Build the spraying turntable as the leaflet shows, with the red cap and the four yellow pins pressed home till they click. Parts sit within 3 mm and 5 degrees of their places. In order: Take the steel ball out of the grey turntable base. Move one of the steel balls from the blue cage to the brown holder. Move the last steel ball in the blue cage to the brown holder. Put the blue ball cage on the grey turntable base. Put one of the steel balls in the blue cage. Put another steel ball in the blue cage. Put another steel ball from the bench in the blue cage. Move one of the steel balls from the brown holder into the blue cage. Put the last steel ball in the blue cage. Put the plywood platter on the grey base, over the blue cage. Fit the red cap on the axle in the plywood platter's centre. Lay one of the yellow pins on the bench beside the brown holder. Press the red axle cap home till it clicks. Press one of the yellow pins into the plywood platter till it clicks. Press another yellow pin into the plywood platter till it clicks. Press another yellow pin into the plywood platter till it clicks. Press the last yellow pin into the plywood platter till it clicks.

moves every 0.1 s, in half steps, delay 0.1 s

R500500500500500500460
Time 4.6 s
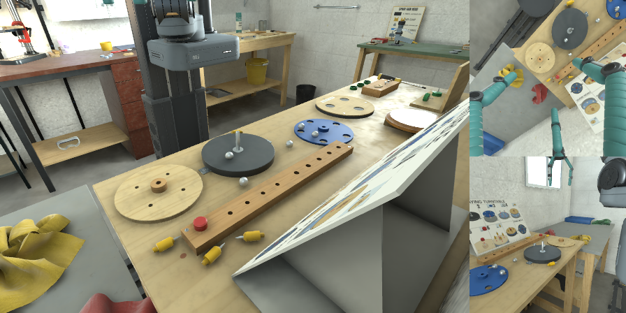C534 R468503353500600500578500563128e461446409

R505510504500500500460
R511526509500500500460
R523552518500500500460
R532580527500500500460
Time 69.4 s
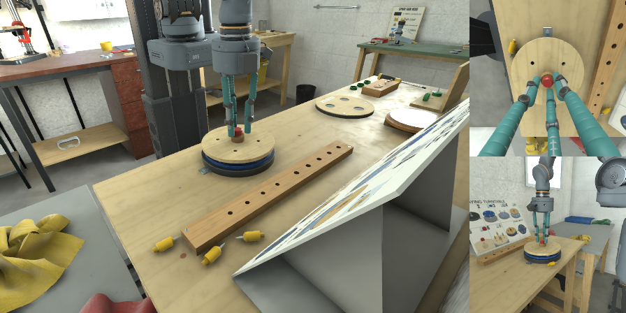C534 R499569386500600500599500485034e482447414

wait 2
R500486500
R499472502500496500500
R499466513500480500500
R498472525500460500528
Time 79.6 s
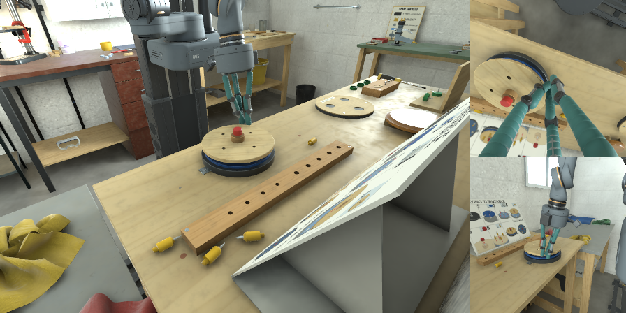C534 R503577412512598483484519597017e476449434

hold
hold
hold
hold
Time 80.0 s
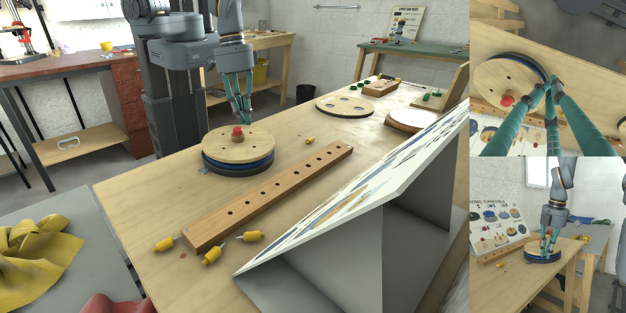C534 R503577412512598482484519597017e476449434

hold
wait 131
R502488505500500500510
R503476508500500500527
R505470504
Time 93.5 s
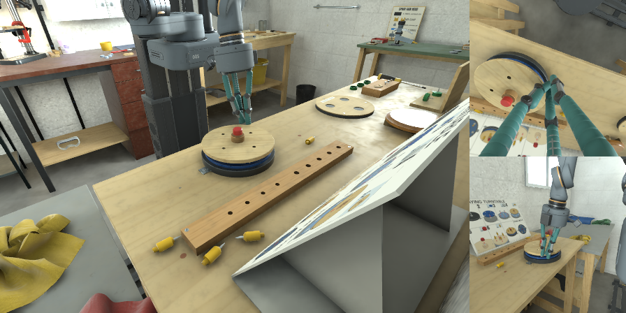C534 R503576413512598483483519597018e476448434

R504470500
R503482499
hold
hold
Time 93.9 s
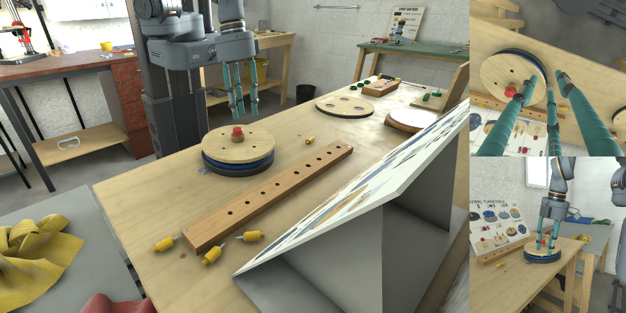C534 R504570413512598483484519597050e477443435

hold
R503498499
R510498498502502496500
R522496494501504492500
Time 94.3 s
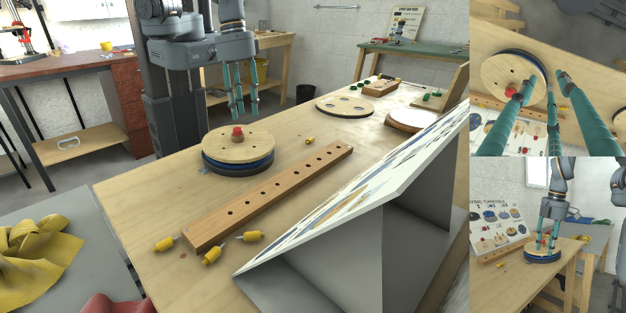C534 R504570413512598482483519597050e477443435

R531494489502504490500
R538492488505506489500
R545490487506506485500
R548486486509508484500
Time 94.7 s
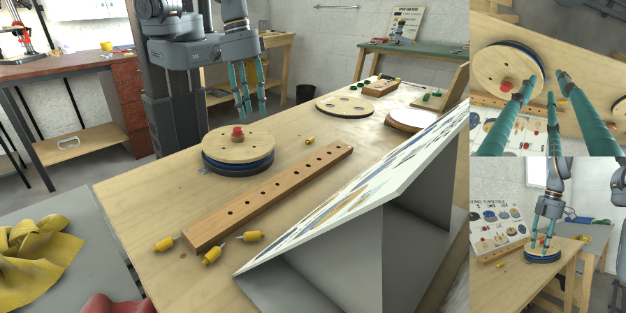C534 R511569411518597484488518598050e477443433

R546484485512510483500e503496482
R547482483511508485500e500498485
R536482483514510489500e496500483
R527482483515510491500e496500483
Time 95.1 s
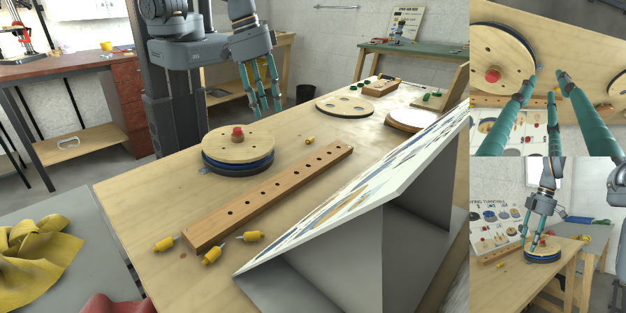C534 R521566408528595490496511599050e478442430

R515484480515510496500e499500482
R503486477514512502500e501500483
R491490476513514506500e500500485
R476492474511514509500e499500487
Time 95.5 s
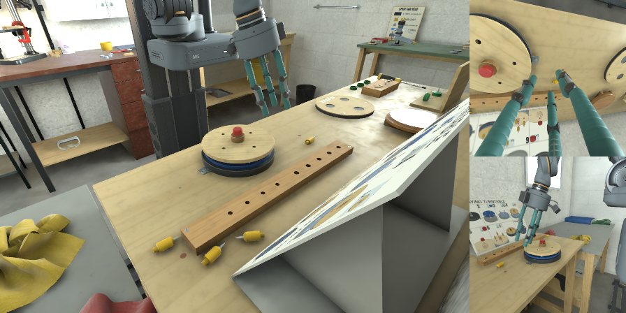C534 R524562404531595499505499600050e478442426

R464494471509514515500e499498487
R455496468505516518500e501498487
R450496465505516519500e502498490
R445494465502518520500
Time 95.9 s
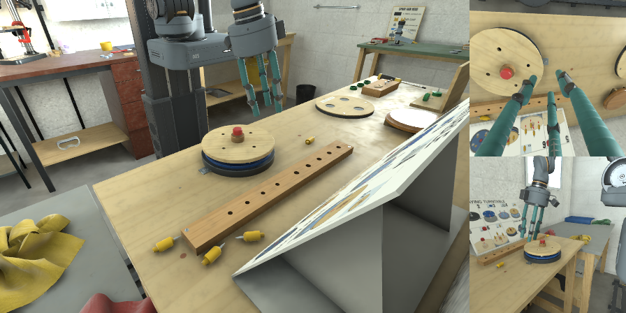C534 R517561398522598503517493598050e478442423

R445494465499516522500
R448494469498514519500
R455494472497514516500
R462494477496512514500
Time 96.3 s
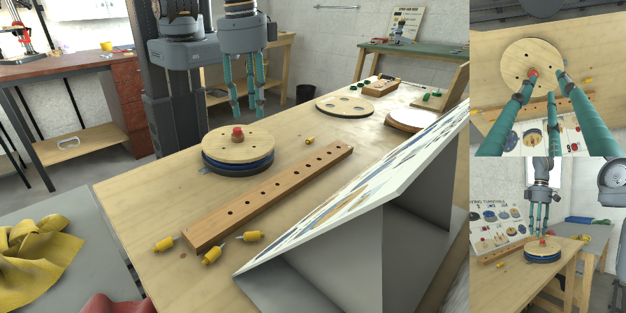C534 R505559390508600502530495595050e477442421

R474496484497508512500
R484498491
hold
R498500499499500502500
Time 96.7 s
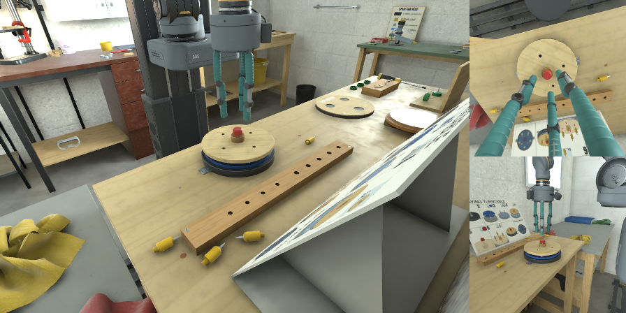C534 R499558386501600501536499593050e477442420

hold
hold
hold
hold
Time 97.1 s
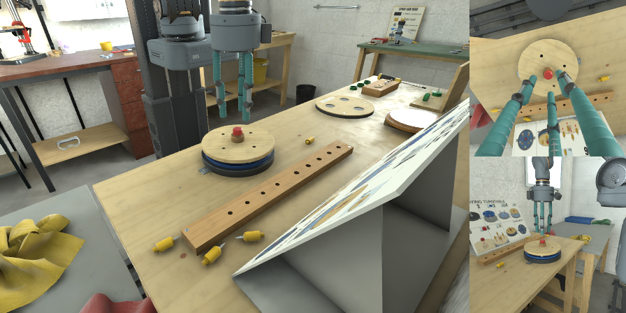C534 R499558386500600500536500593050e477442421

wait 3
R502514501500500500488
R502530501
R502542501
R500544500
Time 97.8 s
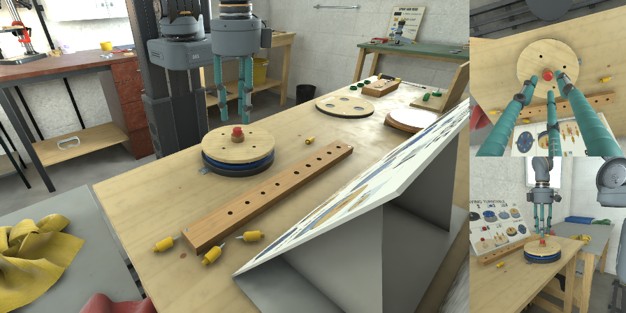C534 R499561386500600500536500593041e479443419

R500534500498502499500
R500522500498502499477
R500510500
R500502500500498500500
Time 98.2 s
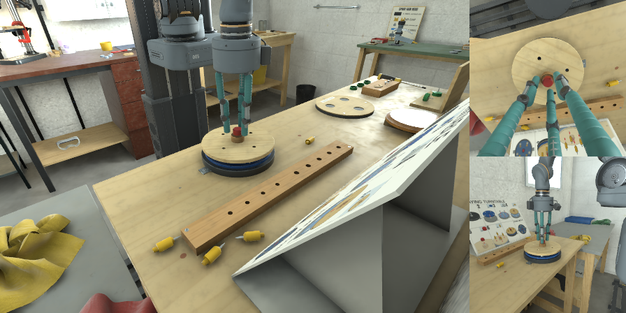C534 R499569386500600500537500593034e482447414

R500500500
hold
hold
R500506500
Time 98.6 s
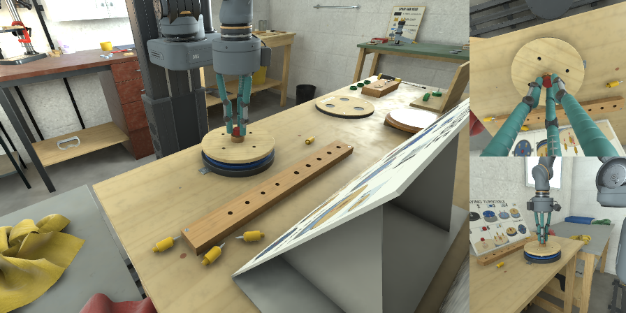C534 R499569386500600500536500593023e482447414

R500510500
R500516500
R500520500
R500520500
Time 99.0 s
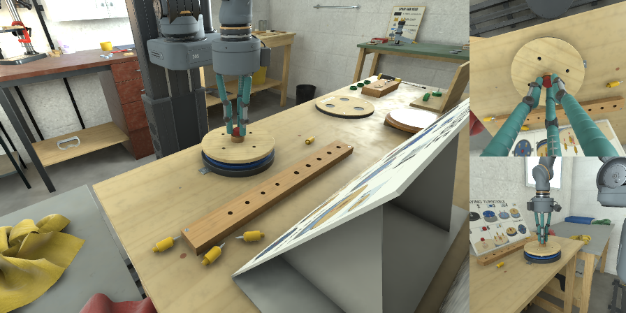C534 R499570386500600499536501593023e482447414

hold
hold
R500512500
R500506500
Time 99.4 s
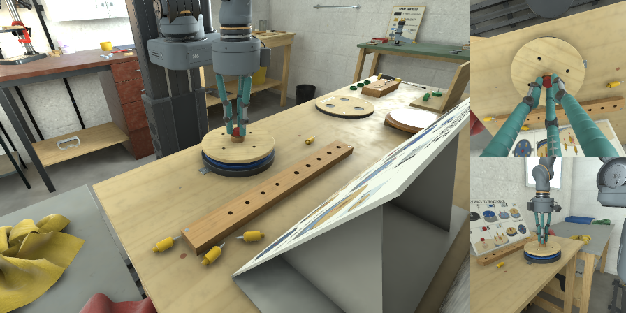C534 R499570386500600499536501593022e482447414

R500500500
R500496500
hold
hold
hold
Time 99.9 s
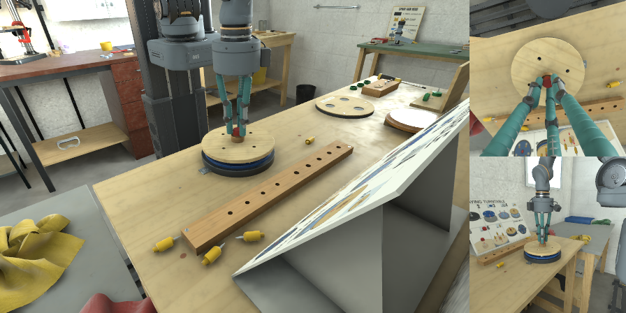C534 R499570386500600500536500593022e482447414

hold
R500494500
R500492500
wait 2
R500492500500502500500
R500494500500502500511
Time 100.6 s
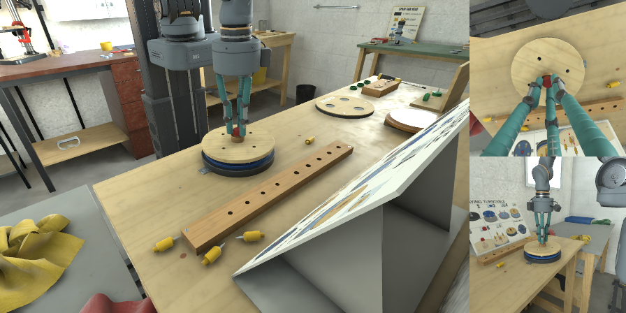C534 R499570386500600500536500593022e482447414

hold
R500494500500498500500
hold
hold
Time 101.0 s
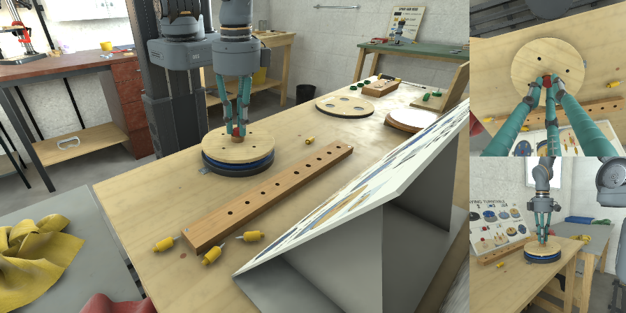C534 R499570386500600500536500593022e482447414

hold
hold
hold
hold
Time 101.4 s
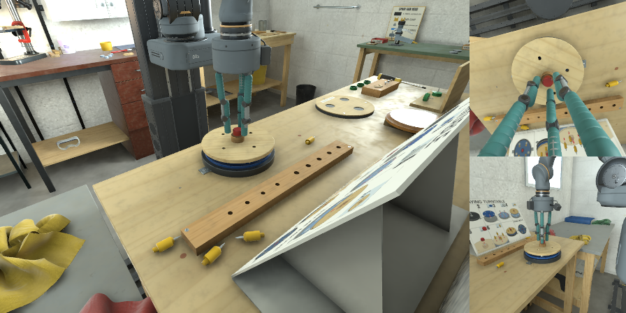C534 R499569386500600500536500593034e481446414

hold
hold
R499504502
hold
hold
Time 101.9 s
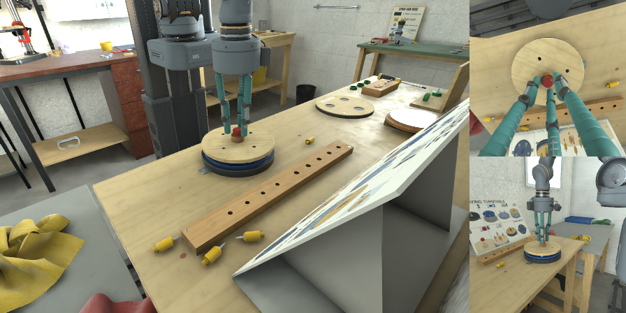C534 R499570387500600500536500593034e482447414

hold
R500484500
R504468502500502500528
R525464507500508500500
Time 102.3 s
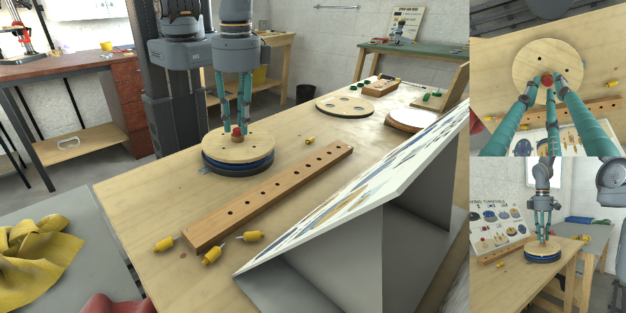C534 R499567387500600500536500593034e481446415

R548474514497516501500
R577492523497528503500
R597506527496536505500
R605516528494540504500
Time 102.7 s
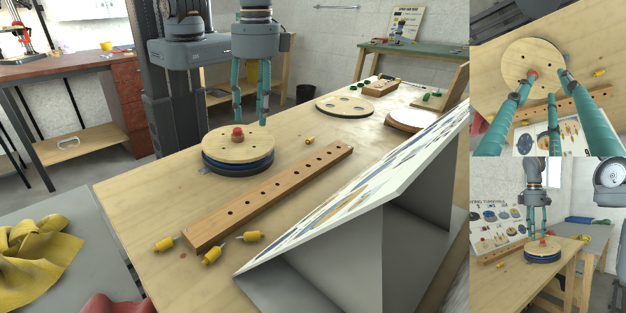C534 R512563390499600498551502586061e486444420

R603522529495544502500
R598526530493544501500
R597530529493542501500
R597534529493540501500
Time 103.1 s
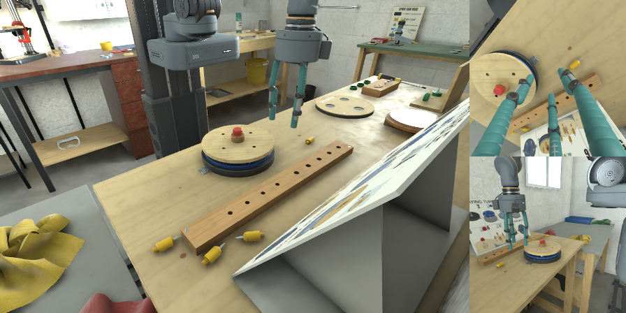C534 R534568397495600495575507566062e506449424

R591534526494534499500
R568528519494524498500
R539522510496514498500
R516512503
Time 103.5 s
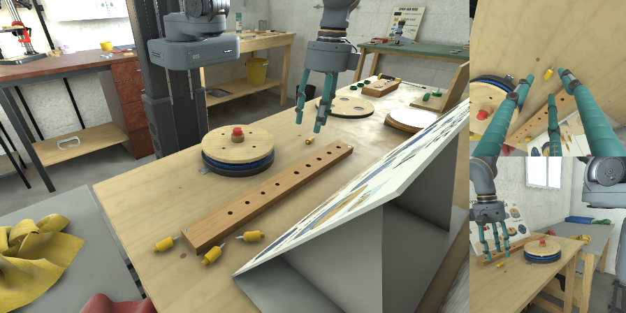C534 R551575402492599493588510547062e523457427

hold
hold
hold
hold
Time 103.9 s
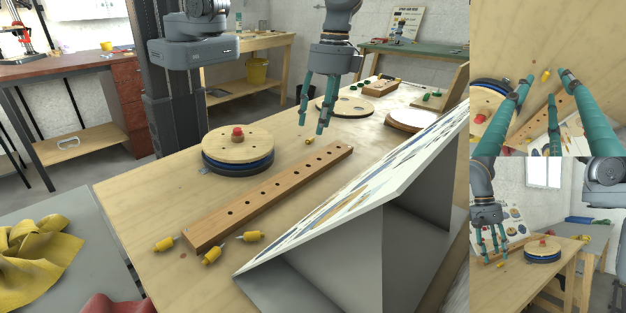C534 R553576402493599492588510546062e525458428

R500512500500500500473
R498528499
R500540500
R500542500
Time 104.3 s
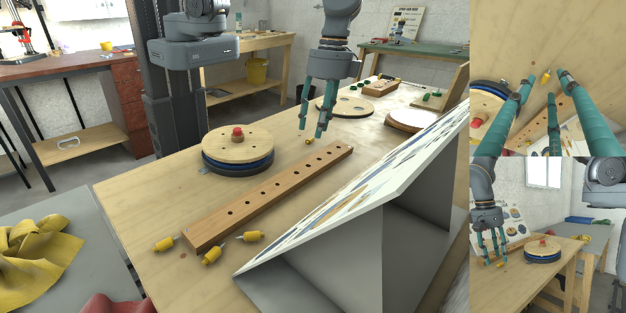C534 R552580402493599492588510546052e526460427

R500534500
R500522500
R500510500
R498506499500502500477
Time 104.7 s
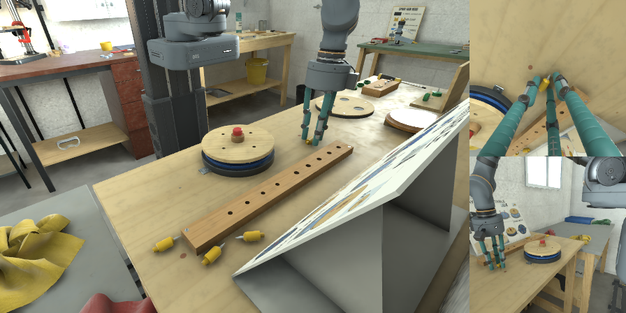C534 R553586402493599492588510546034e529464425

hold
hold
R496504498499498502500
hold
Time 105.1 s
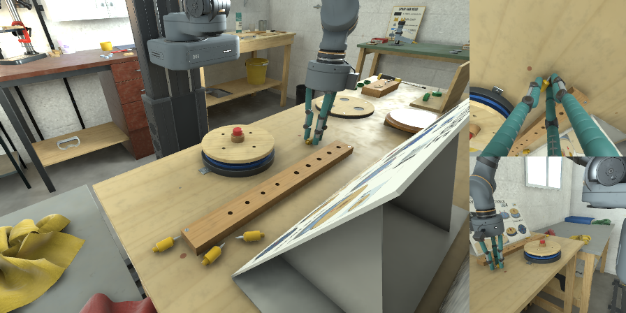C534 R553586402494600492589509546022e529464425

hold
hold
hold
hold
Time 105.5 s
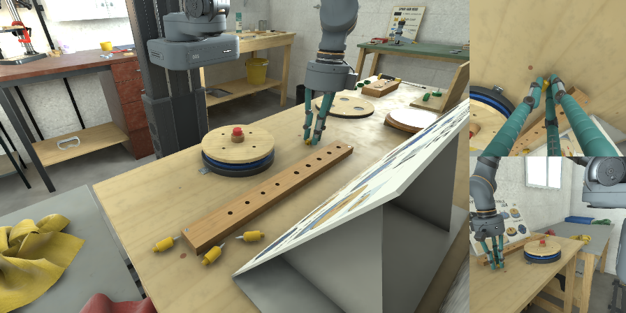C534 R552586402493599492588510546021e529464425

R500488500
R498474499501502498500
R490462493507504488500
R480462485512506477500
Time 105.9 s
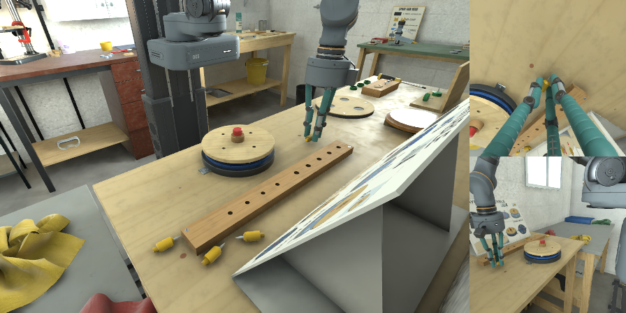C534 R552583402495600493589508545020e528462426

R475468478515506471500
R474476475515506471500
R474480475516508472500
R474482475517508470500
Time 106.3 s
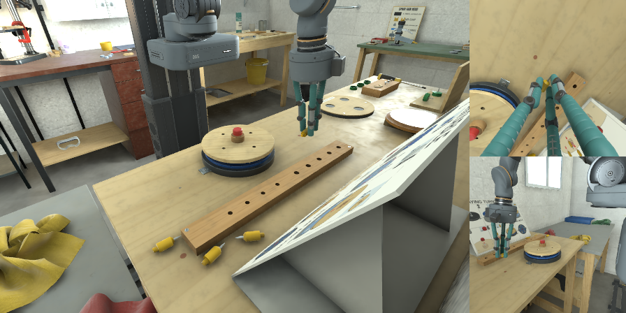C534 R547576397514599502590486541020e512456419

R474482475517506470500
R472484475518506469500
R474486475518508469500
R476488474518508469500
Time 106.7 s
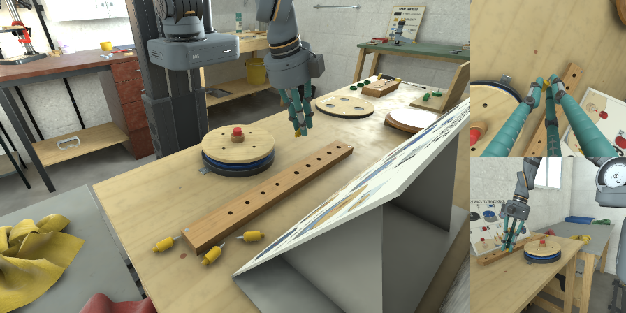C534 R541573392535593513587462533020e495456410

R476488474518506469500
R475490476520506469500
R475490476520506469500
R475492476520506469500
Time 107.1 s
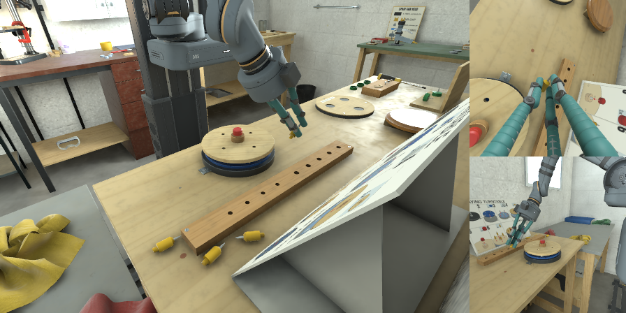C534 R536570387556580523577440522020e480461400

R475492476519506471500
R475492476519506471500
R474492475519506471500
R474494475521504472500
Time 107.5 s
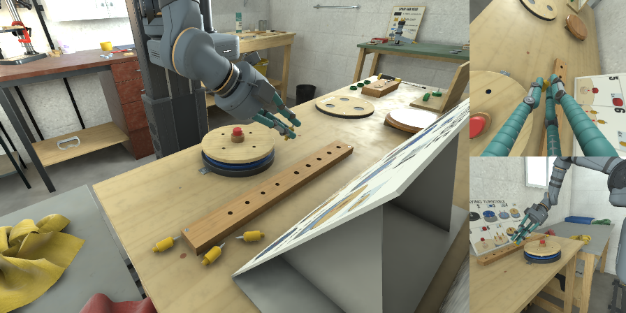C534 R530568382572562531562422509020e468471390

R474494475521504472500
R474494475521504472500
R473494473521504472500
R471496472521504472500
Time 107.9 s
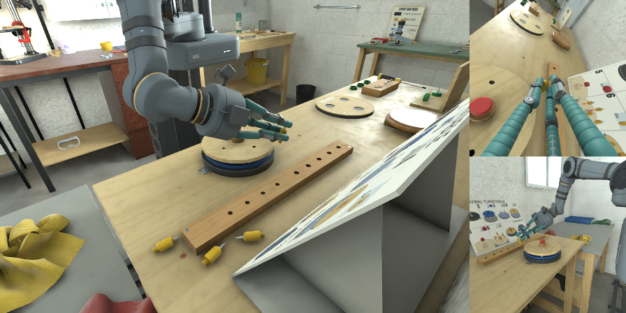C534 R524567376584540537545411494020e458486382

R470496469523504473500
R468496469521502472500
R474500475516502479500
R481504483511502485500
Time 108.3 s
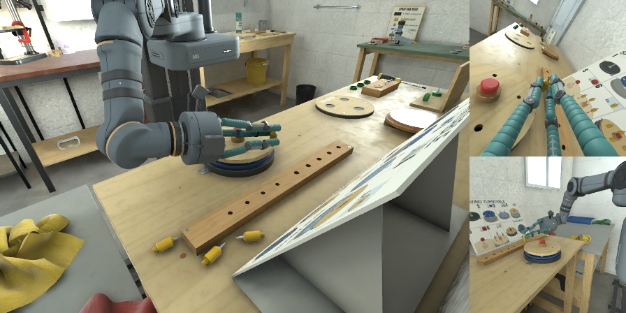C534 R517566370590516540526406479020e449507378

R492502492
R499500497
R501500498502500501500
R500500500
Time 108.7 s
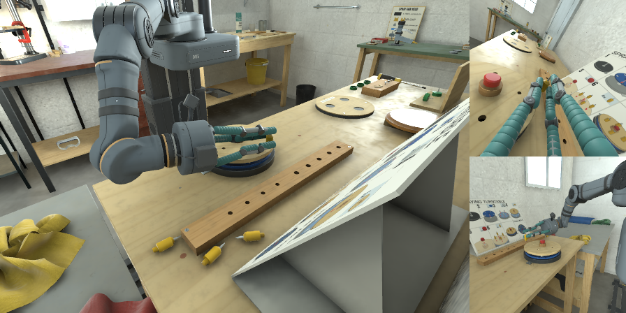C534 R515567368591511540522405476020e447516378

hold
hold
R492496509498500499500
R481494518
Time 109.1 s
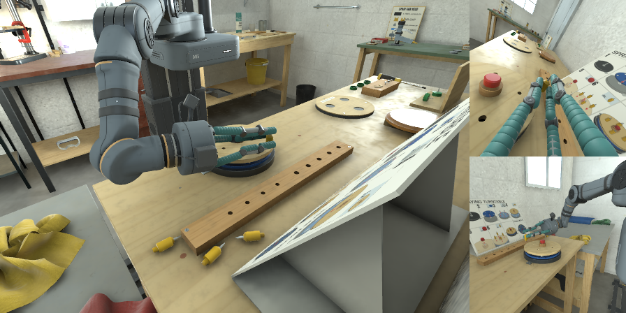C534 R515567368591511540522406475020e447516378

R467494531
R461498540499498497500
R469510530
R486520518
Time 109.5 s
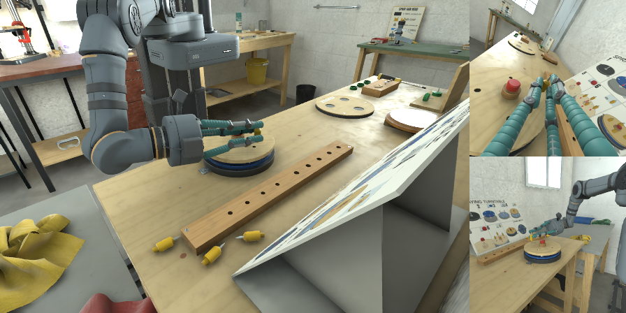C534 R508566375591510539520405477020e442510379

R498518506
R500514500
R500510500
R500510500
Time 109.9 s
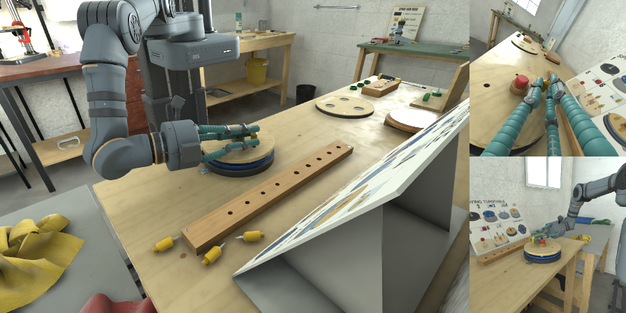C534 R507570376591510540521405477020e440514379

hold
R500506500
hold
hold
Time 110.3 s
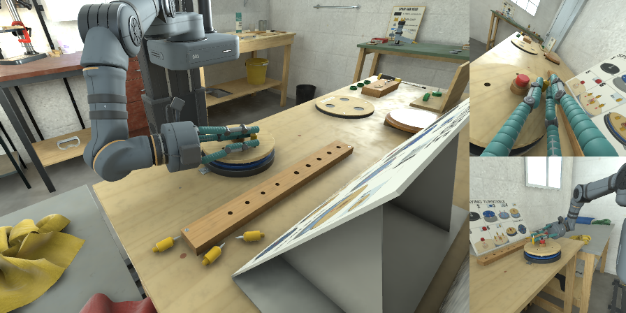C534 R507570376591509540520405476020e440515379

R500508500
R500510500
R500512500
hold
hold
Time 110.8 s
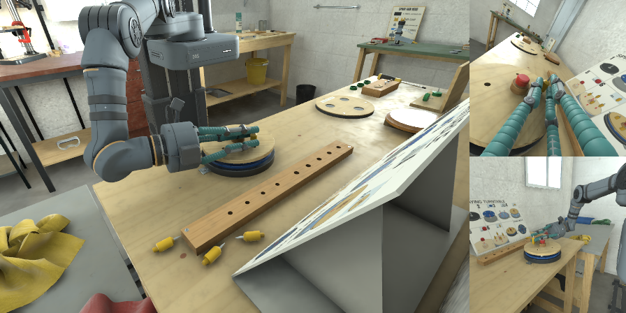C534 R507570376591508540519405476020e440516379

R500506500
R500500500
R500498500
R500496500499500502500
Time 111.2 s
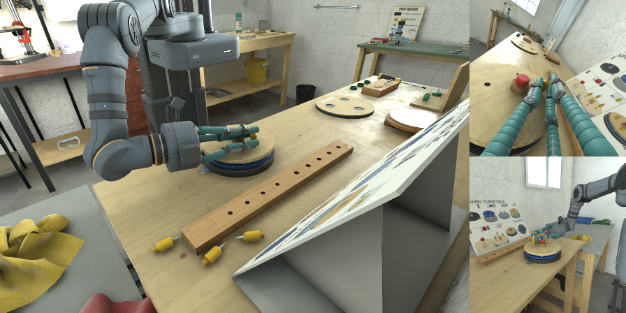C534 R507570376591510540520405476020e440514379

R503496499
R503498497
hold
R500502500
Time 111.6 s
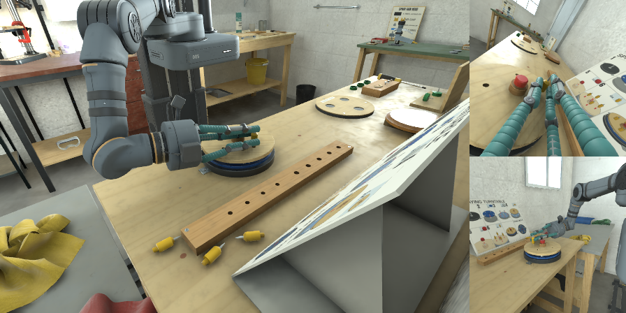C534 R508570376591510540521405477020e441513379

R500506500
R500510500
hold
hold
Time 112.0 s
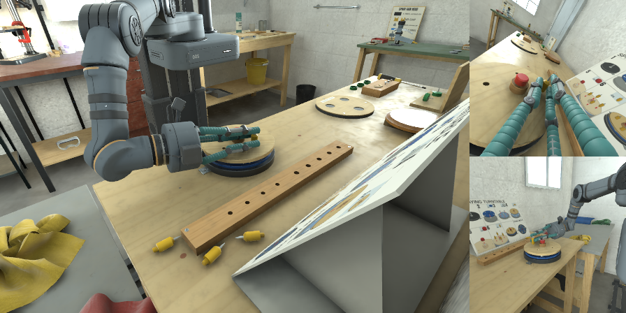C534 R508571376591510540520405476020e441515379

hold
R500506500
R500510500
R500510500
R500512500
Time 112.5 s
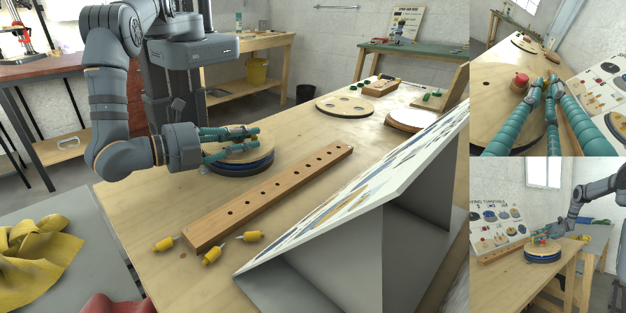C534 R508571376591509540520405476020e441516379

hold
hold
hold
R500514500
R500520500
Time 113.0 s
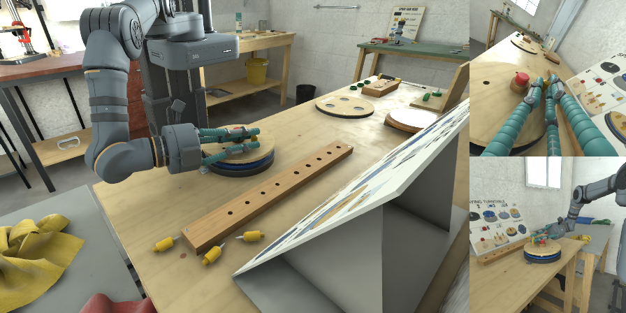C534 R507571376591509540520405476020e441516379

hold
R500512500
hold
hold
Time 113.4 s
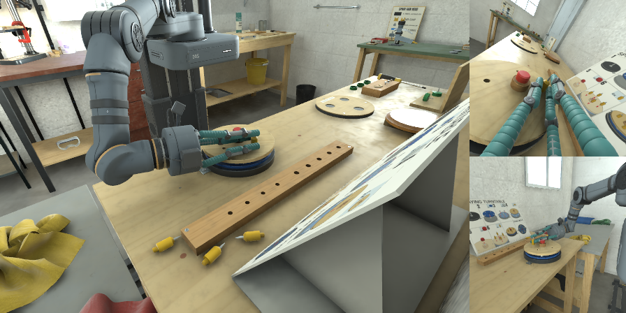C534 R507572376591509540520405476020e441518379

R500508500
R500504500
R500498500
R500494500
hold
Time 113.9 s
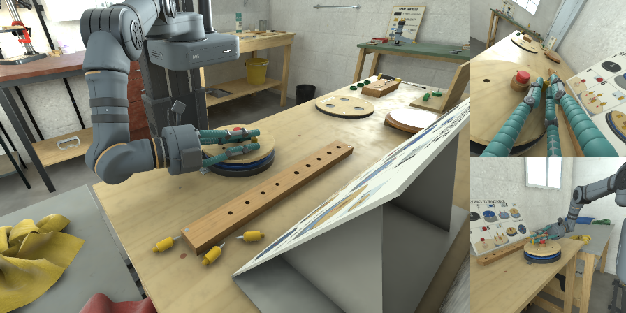C534 R507572376591510540521405477020e441516379

hold
hold
R500500500
R500502500
R503502503
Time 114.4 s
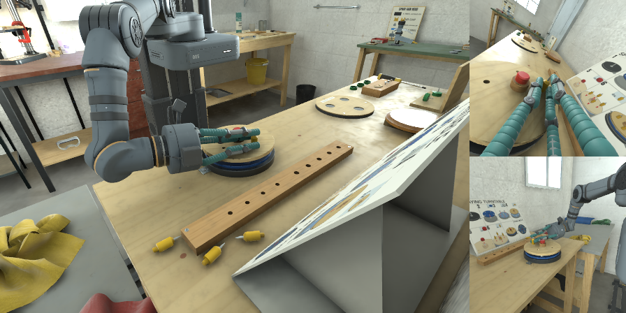C534 R508572376591510540521405477020e441515379

R506502507
R508500508
R505500509
R505500509
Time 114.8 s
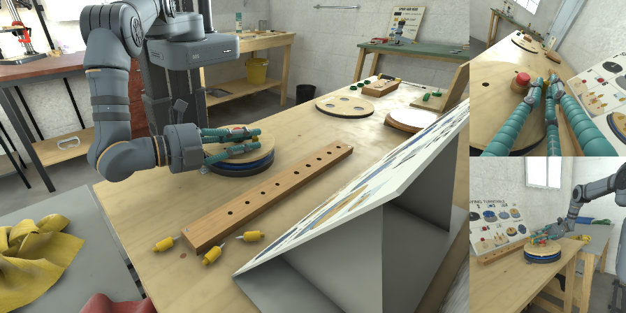C534 R508572377591510540521405476020e441515379

R506500507500500500510
R505498504500500500506
hold
R499500502
